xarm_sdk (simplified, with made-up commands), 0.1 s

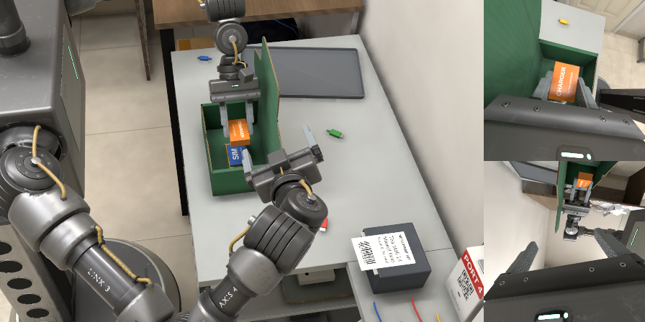R 514 -210 295, 4 97 -25, -93 -6 -36, 110. L 473 -14 124, 0 -61 -79, -100 0 0, 44. Base. Camera 326 -899 1120, 11 62 -78, 99 -16 1
right.set_servo_cartesian([514.0, -210.2, 295.0, -124.7, 63.8, -34.2])
right.set_gripper_position(850)
left.set_servo_cartesian([473.5, -13.9, 123.9, -179.9, -37.8, -90.3])
left.set_gripper_position(341)
base.move(0.0, 0.0, 0.0)

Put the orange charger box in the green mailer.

right.set_servo_cartesian([528.1, -204.6, 290.5, -141.2, 72.3, -51.0])
left.set_servo_cartesian([473.2, -13.6, 124.1, -179.8, -37.8, -90.3])
left.set_gripper_position(321)
base.move(0.1, 0.0, 0.0)
